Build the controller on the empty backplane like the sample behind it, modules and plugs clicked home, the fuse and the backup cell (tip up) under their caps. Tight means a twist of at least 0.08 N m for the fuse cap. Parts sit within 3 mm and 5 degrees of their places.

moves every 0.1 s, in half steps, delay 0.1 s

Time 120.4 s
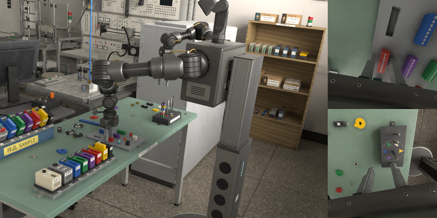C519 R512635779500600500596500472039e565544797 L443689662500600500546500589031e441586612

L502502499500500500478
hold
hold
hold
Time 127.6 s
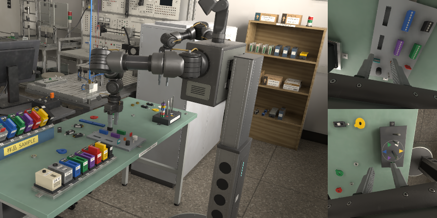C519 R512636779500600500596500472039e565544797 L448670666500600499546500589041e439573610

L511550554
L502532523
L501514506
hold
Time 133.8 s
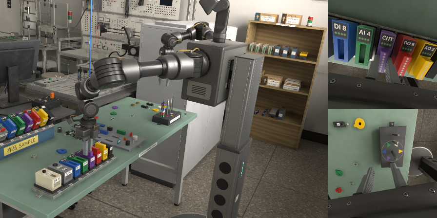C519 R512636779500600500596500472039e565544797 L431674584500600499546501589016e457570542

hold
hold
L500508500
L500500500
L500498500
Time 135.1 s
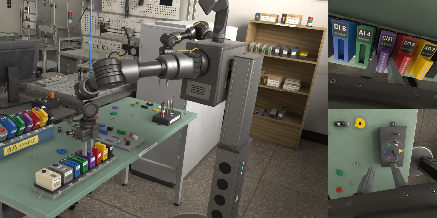C519 R512636779500600500596500472039e565544797 L431673584501600500546500589025e457570541

L511454545
L521464583500500500516
L528478612
L529490625e443494593
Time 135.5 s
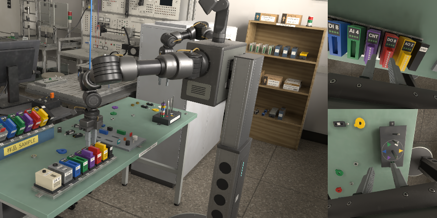C519 R512635778500600500596500472039e565544797 L433665595500600500546500589036e455568544

L531498630
L533500630
L532500628
L532502628
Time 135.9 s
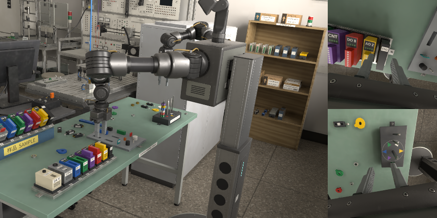C519 R512636779500600500596500472039e565544797 L440664621500600500546500589041e444567565

L531504630
L532506628e481504631
L531508630
L531508629
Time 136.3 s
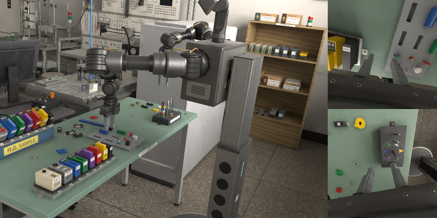C519 R512636779500600500596500472039e565544797 L446665647500600500546500589041e438569590

L532514628
L532520626
L530530622
L528538612
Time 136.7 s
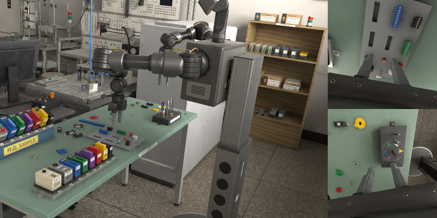C519 R512636779500600500596500472039e565544797 L452668670500600499546500589041e440573617

L523544586
L514544557
L504530524
hold
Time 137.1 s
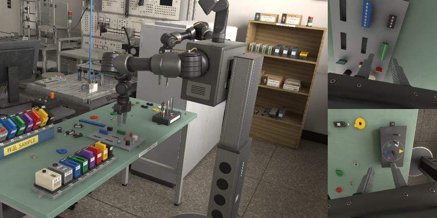C519 R512636779500600500596500472039e565544797 L457677689501600499546500589041e446580635

hold
hold
hold
L501524502
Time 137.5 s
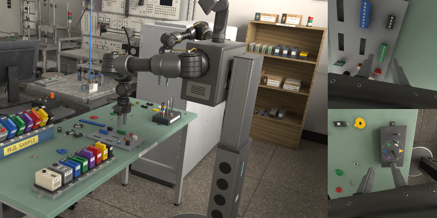C519 R512636778500600500596500472039e565544797 L457678689500600500546500589041e447581636

L500548500501500502490
L499558498
L499548498
L500528500
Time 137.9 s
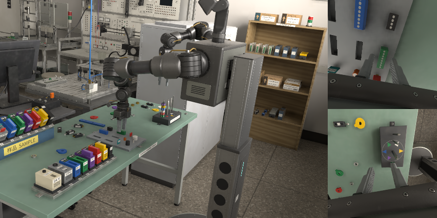C519 R512636779500600500596500472039e565544797 L456686689500600500546500589031e448586637

L500512500
hold
L502500499500500500478
hold
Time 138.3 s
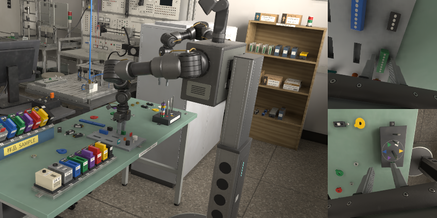C519 R512636779500600500596500472039e565544797 L457689689500600500546500589024e449589637

hold
hold
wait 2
L500474500e495478498
L500444500e489458494
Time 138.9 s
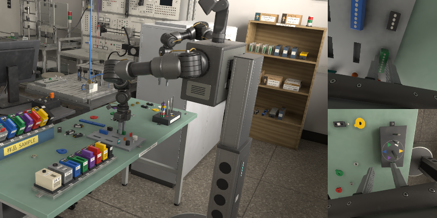C519 R512636779500600500596500472039e565544797 L457689689500600500546500589016e449589637

L498410501e483436492
L499396494e481428487
L491394469
L484406439e471420439
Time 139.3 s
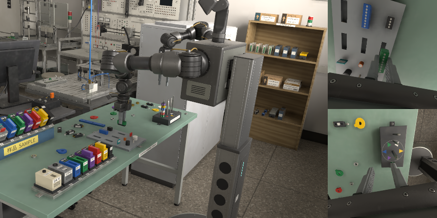C519 R512636779500600500596500472039e565544797 L457671689499600501546500589016e446578636

L473436400e468428407
L466462373e470448382
L464486359
L461496358
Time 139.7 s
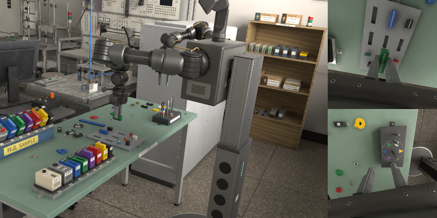C519 R512636779500600500596500472039e565544797 L451659668499600500546500589016e440564618

L462500359
L462500359
L464500359
L464500359e527492359
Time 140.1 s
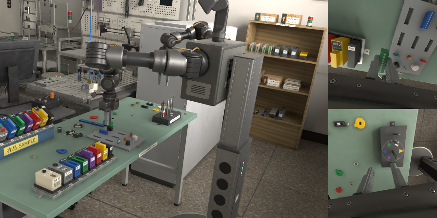C519 R512636779500600500596500472039e565544797 L444659643500600500546500589016e438563589

L465500360e538500368
L463500361
L462500359
L462500359
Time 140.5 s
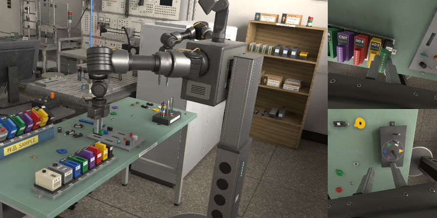C519 R512636778500600500596500472039e565544797 L435659612500600501546500589016e445563561

L462500359
L464504363
L468512378
L474524402
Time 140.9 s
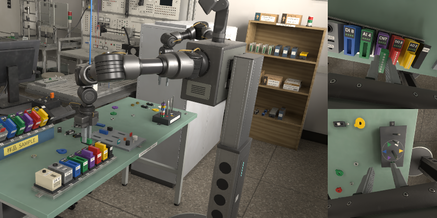C519 R512636778500600500596500472039e565544797 L428660584500600501546499589016e458565540

L483542442
L494552481e492510506
L500538500
L499514503
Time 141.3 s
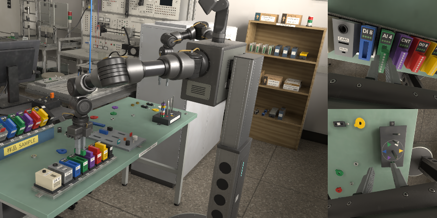C519 R512636778500600500596500472039e565544797 L425668573500600500546500589016e462567535

hold
hold
hold
L501510502499500498500
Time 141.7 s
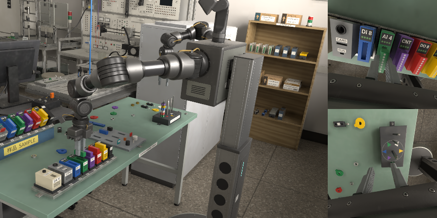C519 R512636778500600500596500472039e565544797 L425669573500600500546500589016e461567536

L501520502
L501524502
L500522500
L500522500
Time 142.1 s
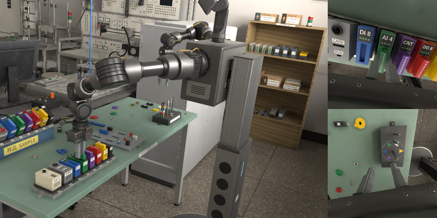C519 R512636779500600500596500472039e565544797 L425672574500600499546500589016e460568537

L500526500
L500524500
hold
hold
L500508500
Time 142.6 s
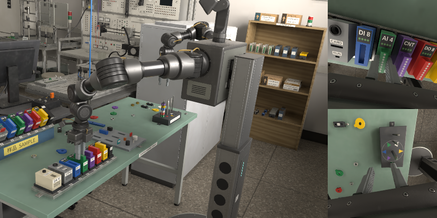C519 R512636779500600500596500472039e565544797 L425674574500600500546500589016e460569538

L500500500
L500498500
hold
hold
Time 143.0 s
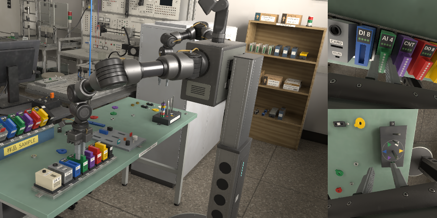C519 R512636778500600500596500472039e565544797 L425674574500600500546500589016e460569538

hold
hold
L500498500499500498510
L500500500499500498509
hold
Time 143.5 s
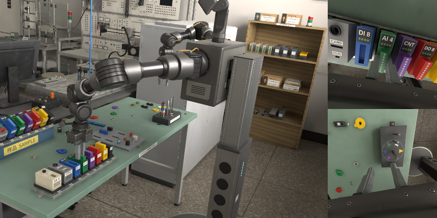C519 R512636778500600500596500472039e565544797 L425674574500600500546500589018e460569538

L503498501
L502476504
L501456513
L504454549
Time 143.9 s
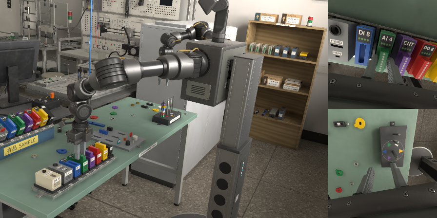C519 R512636779500600500596500472039e565544797 L425672574501600499546500589025e460569538

L506464589500500500516
L506480622e447486574
L504490634500500500500
L508498636
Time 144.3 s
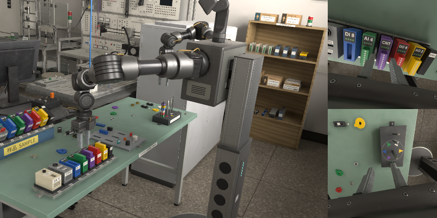C519 R512635778500600500596500472039e565544797 L426665586501600500546500589035e454566545

L510500636
L510500636
L510502636e458500619
L509504638
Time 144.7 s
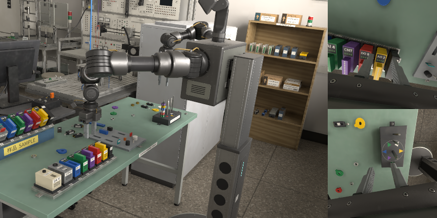C519 R512636778500600500596500472039e565544797 L428664616501600499545500589041e444566566

L508506636501500502500
L508506636
L509510634
L507514635
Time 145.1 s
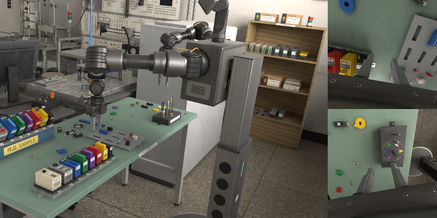C519 R512636779500600500596500472039e565544797 L429666644500600499545500589041e438568591

L508520632
L507528630
L508538621
L505544592
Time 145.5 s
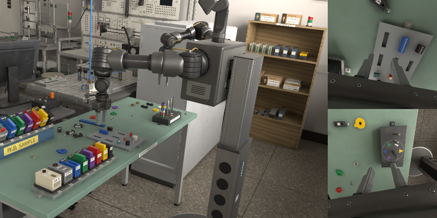C519 R512636779500600500596500472039e565544797 L431669671500600500545500589041e440573618

L504544559
L501530528
L499512507
hold
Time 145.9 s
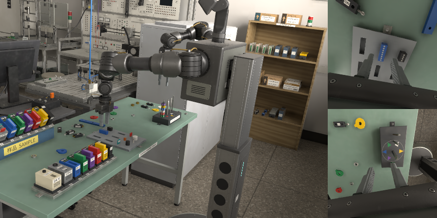C519 R512636779500600500596500472039e565544797 L432677685500600499545500589041e446579633

hold
hold
L500524500
L500548500500502500490
